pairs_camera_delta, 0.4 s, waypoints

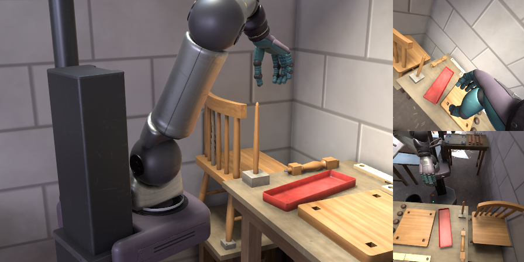R 199 -141 1241, 1 96 26, 80 -17 58, 49, tips 15 15 124, 21 79 126, 4 80 125, -12 80 122, -27 84 110. Base. Camera 595, -1 -96 -27

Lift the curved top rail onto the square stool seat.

position x=-76 y=-13 z=+99 rotation rx=+0.1 ry=+2.7 rz=+0.8 grip=-22 thumb thumb_x=+0 thumb_y=+8 thumb_z=+0 index index_x=+0 index_y=-6 index_z=+0 middle middle_x=+0 middle_y=-3 middle_z=+0 ring ring_x=+0 ring_y=-2 ring_z=+0 little little_x=-1 little_y=-4 little_z=-1
